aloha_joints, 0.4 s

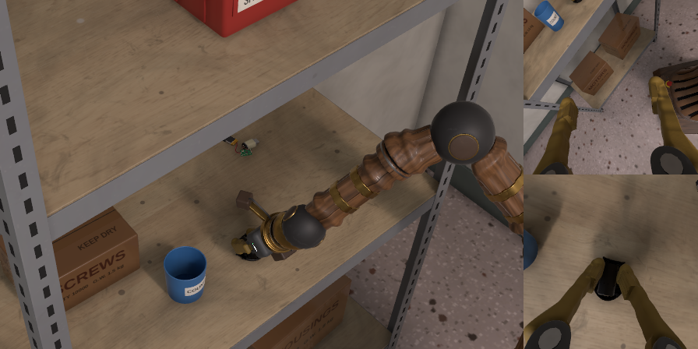R joints 140 17 4 101 92 35 108, 563 -392 695, 43 -44 -79, -71 -71 0, 20. L joints 130 54 59 126 122 33 -32, 405 86 782, 21 -70 -68, -98 -11 -18, 100. Torso joints 84. Camera 567 597 1953, -1 -68 -74, -100 -4 6
[2.265, 0.945, 1.027, 2.200, 2.129, 0.574, -0.562, 1.00, 2.447, 0.291, 0.076, 1.756, 1.610, 0.610, 1.889, 0.20, 0.084]

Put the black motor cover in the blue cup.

[2.265, 0.945, 1.027, 2.200, 2.128, 0.574, -0.562, 1.00, 2.513, 0.318, 0.103, 1.747, 1.690, 0.665, 1.774, 0.00, 0.085]
